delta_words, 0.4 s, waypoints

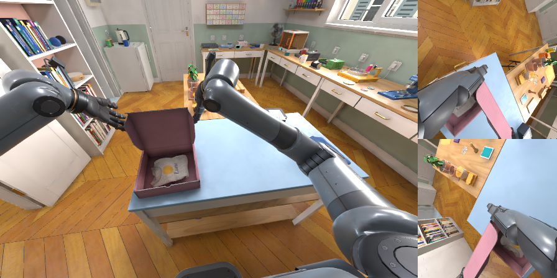R -111 254 474, -95 24 22, 32 83 46, 28, tips 58 103 74, 33 143 96, 6 153 101, -22 146 95. L -278 254 443, 81 24 53, 45 -83 -31, 28, tips 58 -103 74, 33 -143 96, 6 -152 102, -22 -146 94. Base. Head -9 43. Camera 581, 0 68 73, 100 0 0

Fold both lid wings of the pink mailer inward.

R left 11 near 4 tipaway 0 close 1t501500500i500500500m500500500r500497504 L right 11 away 2 tipaway 0 open 1t501500500i500500500m500500501r500503504 E499500
